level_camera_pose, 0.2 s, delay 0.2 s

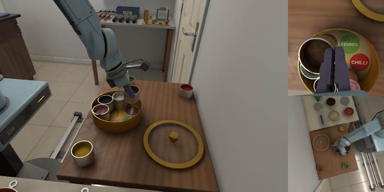R -31 343 485, 44 90 5, 12 -1 -99, 3. Base. Camera 450, 2 59 81, 100 -4 0
R492586371544590505512499401003 B500500500

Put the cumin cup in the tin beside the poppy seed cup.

R493592372545589503512497401000
